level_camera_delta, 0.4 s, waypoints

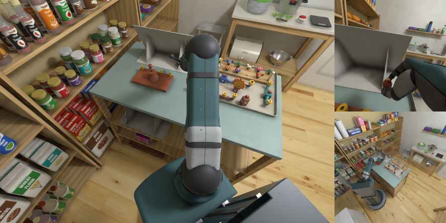R 73 641 848, -39 80 45, 54 -19 82, 12, tips 15 27 124, 15 64 125, 7 45 64. Base. Head -29 54. Camera 768, 0 81 58, 100 0 0

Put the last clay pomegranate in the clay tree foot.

R411504501500487500488t501507498i501494498m500500500 B500500500 E501500
